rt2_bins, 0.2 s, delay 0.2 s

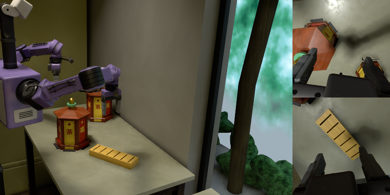R 460 -258 265, 0 1 -100, 99 -17 0, 70. L 346 131 338, -1 0 -100, 45 89 0, 94. Base. Camera -452 -1529 885, 64 70 -32, 75 -66 5

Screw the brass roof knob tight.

1 128 128 128 128 128 128 66 128 128 128 128 128 128 0 128 128 128
